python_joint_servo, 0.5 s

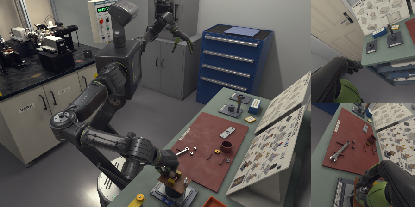R joints 115 109 -115 97 116 -68 -60, 317 -506 100, 1 4 -100, 74 68 4, 5, tips 15 35 124, 24 55 125, 6 54 125, -10 43 56, -22 42 51. L joints 82 82 -39 136 91 -98 52, 332 301 307, 0 0 -100, -100 0 0, 96, tips 15 12 123, 21 -106 124, 4 -106 125, -13 -107 122, -28 -104 102. Torso joints 436. Base. Camera 376 -1083 775, -13 84 -53, 99 15 -1
right.servo_j([1.998, 1.909, -2.014, 1.699, 2.018, -1.180, -1.039])
right.gripper.move(0.005)
right.move_thumb(0.015, 0.035, 0.124)
right.move_index(0.024, 0.055, 0.125)
right.move_middle(0.006, 0.054, 0.125)
right.move_ring(-0.010, 0.043, 0.056)
right.move_little(-0.022, 0.042, 0.051)
left.servo_j([1.426, 1.439, -0.683, 2.381, 1.581, -1.711, 0.901])
left.gripper.move(0.096)
left.move_thumb(0.015, 0.012, 0.123)
left.move_index(0.021, -0.106, 0.124)
left.move_middle(0.004, -0.106, 0.125)
left.move_ring(-0.013, -0.107, 0.122)
left.move_little(-0.028, -0.104, 0.102)
torso.move(0.436)
base.move(0.000, 0.000, 0.000)

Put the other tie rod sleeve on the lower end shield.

right.servo_j([1.999, 1.908, -2.014, 1.696, 2.020, -1.181, -1.041])
right.gripper.move(0.026)
right.move_thumb(0.015, 0.026, 0.124)
right.move_index(0.024, 0.066, 0.125)
right.move_middle(0.006, 0.067, 0.125)
right.move_ring(-0.010, 0.041, 0.060)
right.move_little(-0.021, 0.040, 0.056)
